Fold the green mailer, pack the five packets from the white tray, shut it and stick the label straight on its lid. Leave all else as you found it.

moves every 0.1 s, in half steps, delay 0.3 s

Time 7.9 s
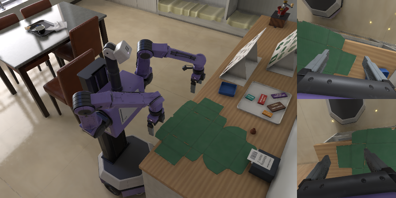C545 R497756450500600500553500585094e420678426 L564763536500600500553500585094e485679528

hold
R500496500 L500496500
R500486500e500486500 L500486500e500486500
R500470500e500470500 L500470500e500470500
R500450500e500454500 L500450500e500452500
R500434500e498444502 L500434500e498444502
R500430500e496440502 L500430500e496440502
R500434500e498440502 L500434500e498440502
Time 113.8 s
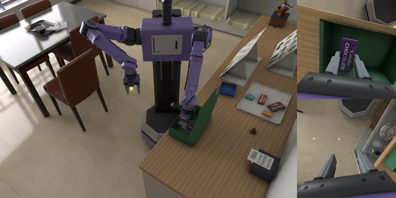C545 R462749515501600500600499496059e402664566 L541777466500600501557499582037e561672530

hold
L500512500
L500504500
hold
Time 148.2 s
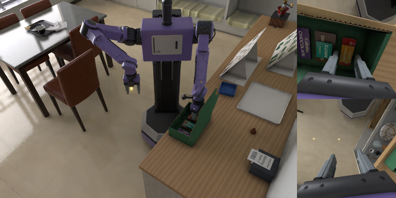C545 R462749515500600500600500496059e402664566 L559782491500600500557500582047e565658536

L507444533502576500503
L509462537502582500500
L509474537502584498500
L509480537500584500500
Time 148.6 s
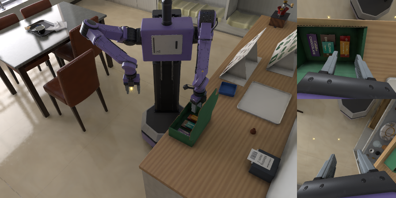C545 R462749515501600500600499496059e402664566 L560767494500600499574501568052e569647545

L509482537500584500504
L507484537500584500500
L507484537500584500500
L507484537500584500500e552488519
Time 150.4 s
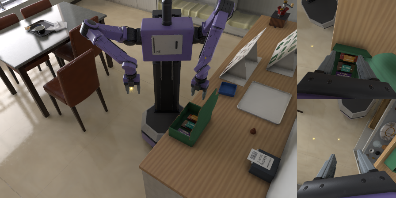C545 R462749515500600500600499496059e402664566 L563758511500600500585500447060e592639556

R496500502 L496498500 B500500451
B500500442
B500500434
L498500500 B500500427
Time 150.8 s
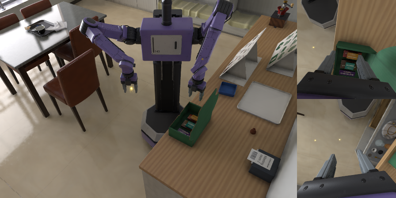C545 R457749519500600500600500490059e399664573 L557758508499600500581500442060e588639552

B500500421
B500500416
R500500502 B500500413
B500500412
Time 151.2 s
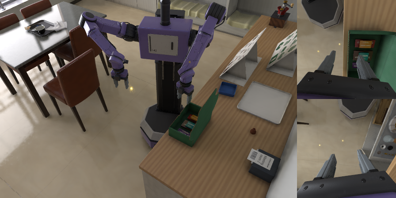C545 R441749531500600500596500473059e394664595 L537758503500600500570500429060e576639541

R500500502 B500500413
B500500414
B500500417
B500500422
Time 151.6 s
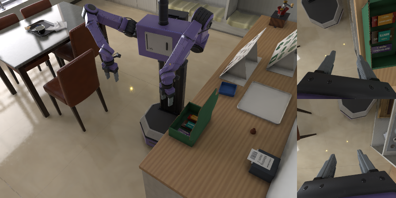C545 R423749552500600500587499451059e393664625 L511758502500600500551500414060e557639529

B500500429
B500500437
B500500445
B500500455
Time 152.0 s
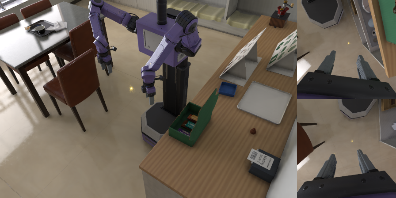C545 R412749576500600499574499432059e399665654 L485758507500600500530500405060e537639523

R502500498 L502500498 B500500465
B500500477
R500500496 B500500488
R500498496 L502500498 B503500496
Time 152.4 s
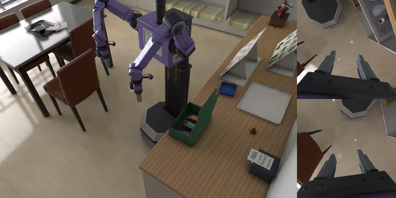C545 R407749593500600499562499422059e406665672 L469758513500600500515500401060e522639521

R500498496 L502500498 B510500500
B521500501
B531500501
L494504495500500498500 B541500501
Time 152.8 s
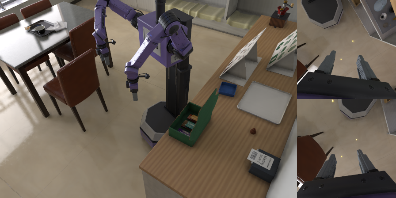C545 R406749598500600499559499419059e409664677 L464758516500600500511500401060e518639521

B550500501
B558500501
B564500500
B569500500
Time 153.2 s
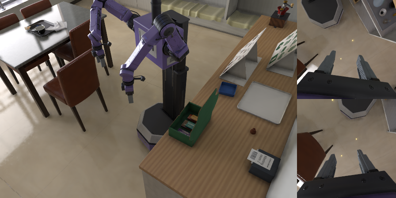C545 R397749591500600499559499419059e400664670 L456758509499600500511500401060e509639514

B572500500
B575500500
L500500500 B576500500
B575500500
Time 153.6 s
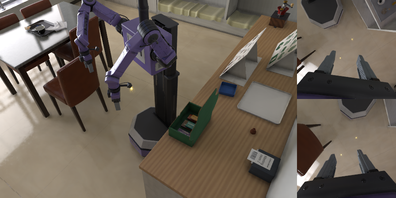C545 R377749577500600499559500419059e380664655 L436758494500600500511500401060e489639500

B572500501
B569500501
B564500500
B557500500
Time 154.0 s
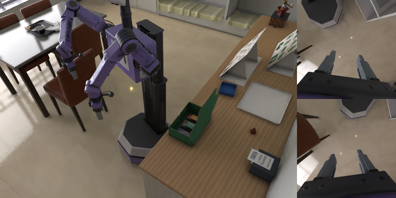C545 R353749559500600499559499419059e356664638 L411758477500600500511500401060e465639482

B549500500
B540500500
B531500500
B520500500
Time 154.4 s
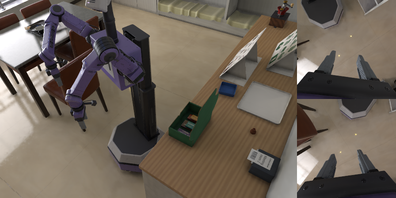C545 R332749543500600500559500419059e335664622 L391758461500600500511500401060e444639467

B510500500
B503500502
B500500507
B499500514
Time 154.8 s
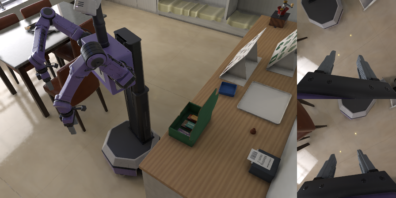C545 R321749536500600500559499419059e324664615 L380758453500600500511500401060e434639459

B499500521
B500500527
R500500498 B500500533
B500500539
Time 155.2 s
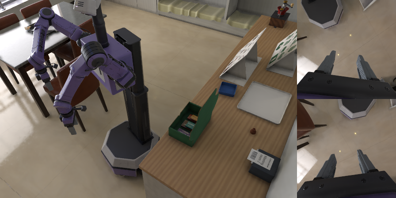C545 R321749534500600499560499420059e323664612 L381758453500600500513500401060e435639459

R502500498 L502498500 B500500545
B500500551
L502500498 B500500556
B500500561
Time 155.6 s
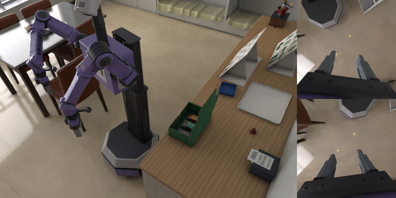C545 R323749524500600499567499426059e318664603 L390758448500600500521500402060e443639459

B500500566
L502500500 B500500571
B500500575
B500500579
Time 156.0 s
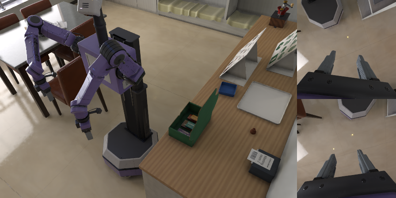C545 R329749507500600499577499436059e312664584 L406758443500600500535500406060e457639462

B500500582
B500500585
B500500588
B500500590
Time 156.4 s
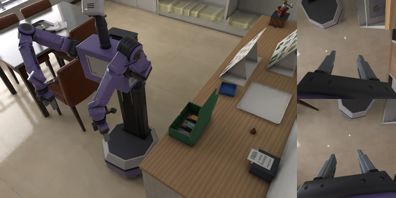C545 R340749487500600500588499453059e308664559 L429758440500600500554500416060e475639468

R502500498 L502500500 B500500592
B500500593
R502500500500498500500 B500500594
B500500595
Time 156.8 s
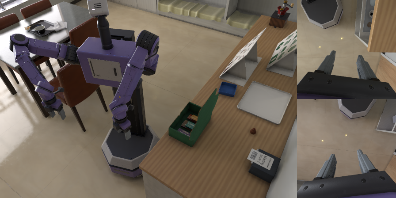C545 R358749467500600500597499476059e310664529 L456758442500600500572500431060e494639481

R500498502 B500500595
B500500594
R500498500 B500500592
B500500591
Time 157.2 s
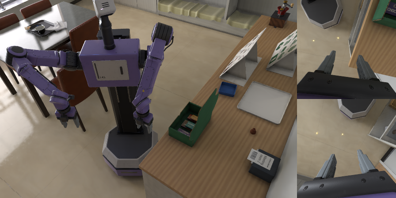C545 R383749450500600500600500502059e320664497 L484758451500600500588500452060e510639498

B500500590
B500500587
B500500584
B500500581
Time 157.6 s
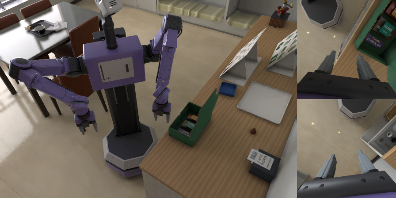C545 R411749441500600500596500528059e338664470 L508758467500600500597500476060e521639519

B500500577
B500500573
B500500568
R498500500 B500500564
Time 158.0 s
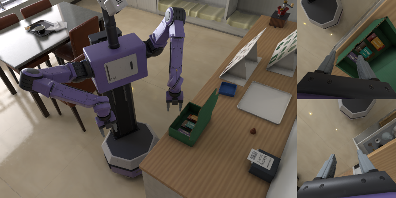C545 R437749438500600500587500549059e360664450 L526758487500600500600500499060e526639541

B500500559
B500500554
R498500500 L498500498 B500500548
B500500542
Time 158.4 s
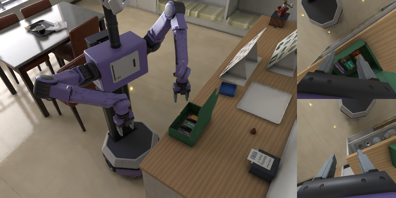C545 R459749441500600500576500565059e381664438 L537758506500600500598500518060e527639559

R498500500500502500500 B500500536
B500500530
B500500524
B500500517
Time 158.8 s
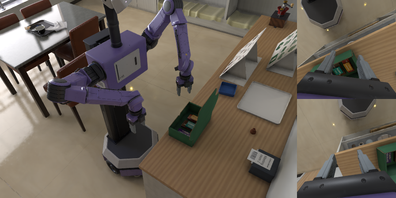C545 R474749446500600500566500575059e397664432 L542758520500600500595500531060e525639571

R498500500 L498498498 B500500510
hold
hold
hold
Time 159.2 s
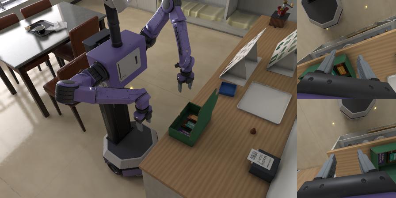C545 R482749449500600500561500579059e405664429 L544758528500600500592500538060e523639578

L500500500
hold
hold
R515500493506520501500 L514496499501474506500
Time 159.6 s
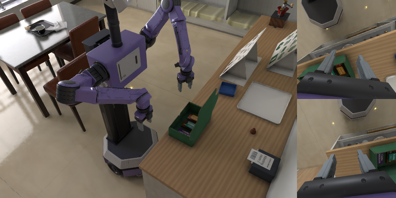C545 R482749449500600500561500579059e406664429 L544758529500600500592500539060e523639578

R529500487514538503500 L528492499503448514500
R544502482520556504500 L542490498504424520500
R552502479522564506500e542500500 L551490497504414524500
R554502479524568506500 L553490495504412524500
R554500477524570504500 L551488495504412524497
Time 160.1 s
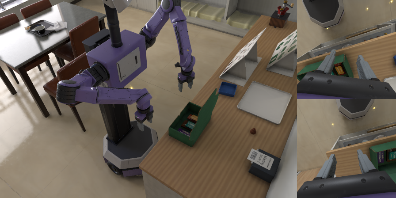C545 R483749448500600502566498575059e407664429 L545757528498600500588502547060e524639578

R552500477524570504500 L549488495504412524497
R554500477524570504497 L549488493504412522500
R556502477524570504497e534510497 L551488493504410522500
R558502477524570504500e532512497 L553488493504410524500
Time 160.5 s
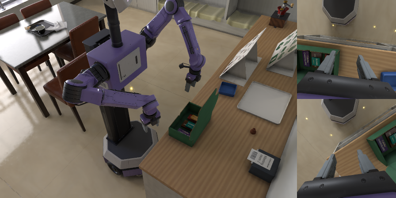C545 R491749445499599514587493548059e414664429 L553756528485599499558510581057e528642578

R557502475524570504500e531516495 L553488493504410524500
R557500475524570504500e530514497 L553488491504412524500
R557500475524570504500e528514499 L553488491504412524500
R561500474524570504500e530514499 L555486491504412524500
